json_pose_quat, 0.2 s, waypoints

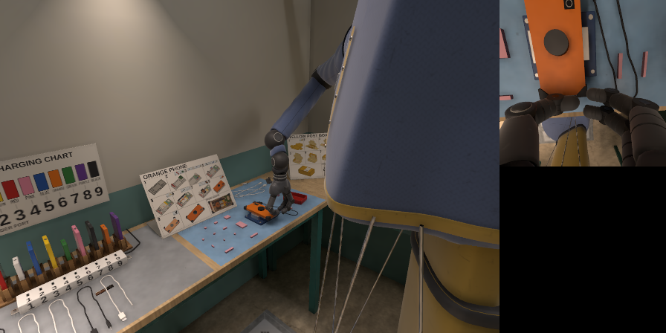R 391 -455 43, 3 -4 -100, -59 -81 2, 7, tips 0 -17 158, 15 15 160, -15 12 159. Base. Camera 155 648 676, 30 -89 -33, -95 -30 -5
{"arm": {"position": [0.391, -0.455, 0.043], "rotation": [0.016, 0.951, -0.308, 0.023], "gripper": 0.007, "thumb": [0.000, -0.017, 0.158], "index": [0.015, 0.015, 0.160], "middle": [-0.015, 0.012, 0.159]}, "base": [0.000, 0.000, 0.000]}

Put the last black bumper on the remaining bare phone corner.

{"arm": {"position": [0.391, -0.455, 0.044], "gripper": 0.013, "thumb": [0.000, -0.019, 0.159], "index": [0.015, 0.017, 0.160], "middle": [-0.015, 0.018, 0.160]}}
